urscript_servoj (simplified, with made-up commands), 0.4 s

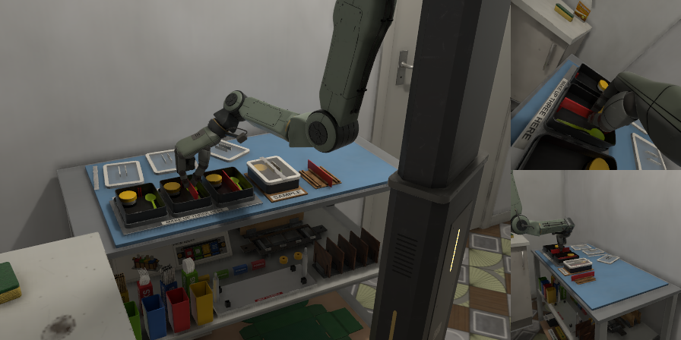R joints 10 4 86 43 -73 -73, 555 67 897, 9 11 -99, 55 82 15, 0, tips 20 47 148, 22 64 150, 8 54 76, -14 52 67. Torso joints 831. Base. Camera -414 986 1599, 55 -70 -45, -78 -62 1
servoj([0.1737, 0.0729, 1.5013, 0.7427, -1.2717, -1.2759])
rq_move(255)
set_thumb([0.020, 0.047, 0.148])
set_index([0.022, 0.064, 0.150])
set_middle([0.008, 0.054, 0.076])
set_ring([-0.014, 0.052, 0.067])
set_torso([0.831])
set_base([0.000, 0.000, 0.0000])

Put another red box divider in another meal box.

servoj([0.1749, 0.0859, 1.4748, 0.7427, -1.2761, -1.2725])
set_thumb([0.020, 0.055, 0.145])
set_index([0.023, 0.056, 0.147])
set_middle([0.008, 0.053, 0.076])
